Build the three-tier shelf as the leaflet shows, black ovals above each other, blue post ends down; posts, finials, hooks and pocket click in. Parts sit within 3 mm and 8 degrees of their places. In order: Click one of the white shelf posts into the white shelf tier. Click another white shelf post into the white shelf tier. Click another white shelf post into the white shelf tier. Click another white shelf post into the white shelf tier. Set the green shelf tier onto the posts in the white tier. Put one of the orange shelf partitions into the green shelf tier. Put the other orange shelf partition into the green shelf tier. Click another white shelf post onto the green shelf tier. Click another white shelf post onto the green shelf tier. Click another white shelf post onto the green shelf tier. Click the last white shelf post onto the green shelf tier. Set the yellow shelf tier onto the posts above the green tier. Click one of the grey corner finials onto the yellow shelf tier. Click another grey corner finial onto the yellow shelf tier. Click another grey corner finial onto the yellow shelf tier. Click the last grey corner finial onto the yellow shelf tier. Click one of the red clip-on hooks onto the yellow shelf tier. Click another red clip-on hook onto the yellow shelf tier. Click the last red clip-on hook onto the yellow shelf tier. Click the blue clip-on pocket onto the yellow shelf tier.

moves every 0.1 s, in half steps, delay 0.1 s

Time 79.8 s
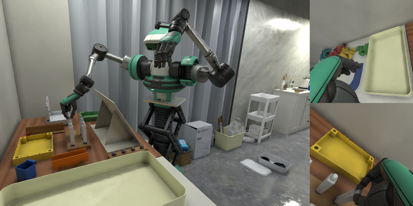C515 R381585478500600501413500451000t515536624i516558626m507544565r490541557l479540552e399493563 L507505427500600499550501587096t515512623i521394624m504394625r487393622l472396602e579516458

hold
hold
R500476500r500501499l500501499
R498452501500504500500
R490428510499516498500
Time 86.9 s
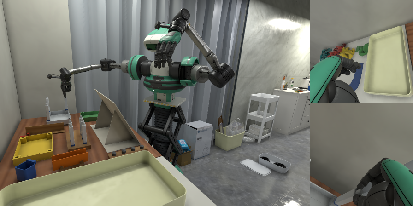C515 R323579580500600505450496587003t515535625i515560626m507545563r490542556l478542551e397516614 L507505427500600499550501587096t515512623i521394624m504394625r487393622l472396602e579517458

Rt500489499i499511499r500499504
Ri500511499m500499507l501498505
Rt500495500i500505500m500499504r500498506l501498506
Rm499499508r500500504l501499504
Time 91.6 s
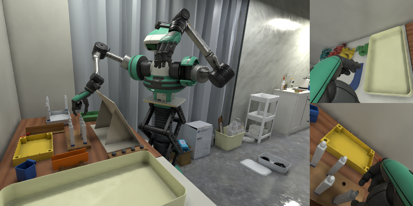C515 R394583485501600501413501452017t514524625i515570626m506543574r490540566l479539560e399490569 L507505427500600499550501587096t515512623i521394624m504394625r487393622l472396602e579517458

hold
hold
Rt501504500i500496500
Rt501506500i500494500
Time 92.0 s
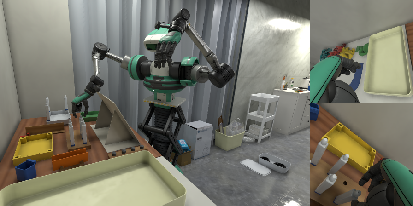C515 R394585485501600501413501451017t514524625i515570626m506543574r490540566l479539560e399491568 L508505427500600499550501587096t515512623i521394624m504394625r487393622l472396602e579517458

Rt500506500i500494500
Rt500505500i500493500
Rt500505500i501493500
Rt500505500i501493500
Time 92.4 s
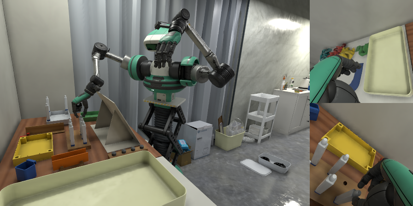C515 R394585485501600501413501451008t515531625i515564626m506543574r490540566l479539560e399491568 L507505427500600499550501587096t515512623i521394624m504394625r487393622l472396602e579517458

Rt500505500i501493500
Rt500506500i501493500
Rt500505498i500495498
Rt501510496i501490495m500500498r500501498l500501498
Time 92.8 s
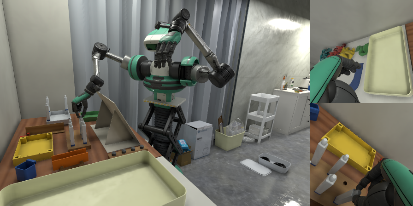C515 R394585485501600501413501451001t515534626i516558627m506543574r490540566l479539560e399491568 L508505427500600499550501587096t515512623i521394624m504394625r487393622l472396602e579517458

Rt502515494i502485493m500500497r500500497l501500497
Rl501501497
Rt501515495m500500497r500500497l501501497
Rm500500497r500500497
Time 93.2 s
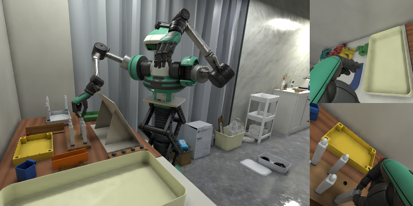C515 R394585485501600501413501452000t515535624i516557625m506543571r490540563l479540557e398491568 L507505427500600499550501587096t515512623i521394624m504394625r487393622l472396602e579517458

Rm500500497r500500497l500500498
Rm500500497r500500497l500500498
hold
Rm500500497r500501497l500501498
R501488502
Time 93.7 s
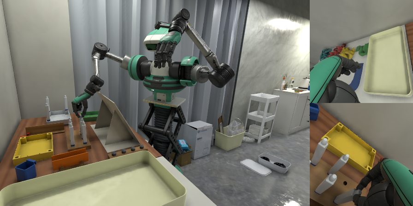C515 R394585485501600501413501452000t515535624i516557625m506544567r490540559l479540554e399491568 L507505427500600499550501587096t515512623i521394624m504394625r487393622l472396602e579517458

R501468502m500500497l500501498
R493456507m500500497r499501498
R480460516
R460470537
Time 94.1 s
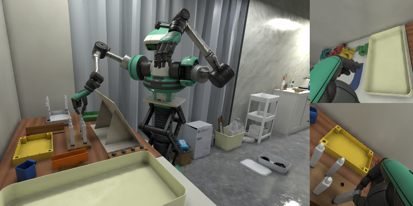C515 R393579486501600501413501451000t515535624i516557625m506544564r490541557l478541551e399489570 L508505427500600499550501587096t515512623i521394624m504394625r487393622l472396602e579517458

R438478557t502515495m500501499r500502499e484518586
R426484573500498500500
R422488580
R425488581
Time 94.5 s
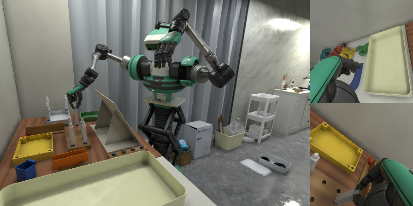C515 R380575498501600501413501451000t515535624i516557625m506545563r490543556l478542551e396491586 L507505427500600499550501587096t515512623i521394624m504394625r487393622l472396602e579517458

R427488581
R430490582501498502500e506606605
R438492579
R441496577500498500500e528672573
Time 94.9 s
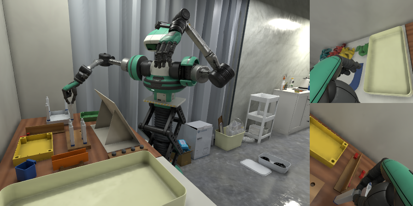C515 R366572514500600500414501450000t515535624i516557625m506545563r490543556l478542551e396506608 L508505427500600499550501587096t515512623i521394624m504394625r487393622l472396602e579517458

R441496580e541656552
R441498587e543612538
R451498577503500501500
R465500558
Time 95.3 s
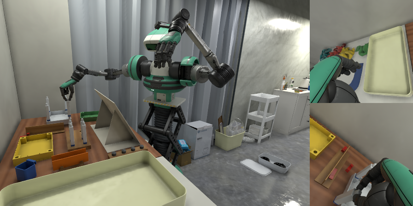C515 R354571529501600499414500449000t515535624i516557625m506545563r490543556l478542551e403536620 L507505427500600499550501587096t515512623i521394624m504394625r487393622l472396602e579517458

R482500530
R492500510
R498500501
hold
